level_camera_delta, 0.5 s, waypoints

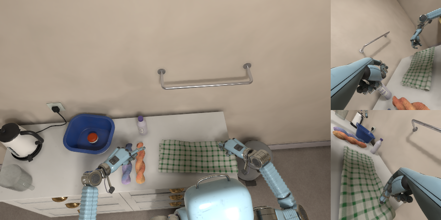R 310 1309 508, 0 100 1, -69 -1 73, 6, tips 17 67 127, 16 110 127, 7 69 81, -9 63 71, -21 60 62. L -198 1188 431, 17 97 19, -63 26 -73, 0, tips 34 -119 86, 32 -167 127, 6 -63 69, -9 -58 63, -21 -58 57. Camera 2232, -2 86 52, 100 2 0

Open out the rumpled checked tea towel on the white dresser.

R307509455503534502501t498500500i500500500m500500501r500501501l500500500 L500500500t500500500i499501500m500500500r500500500l501500500
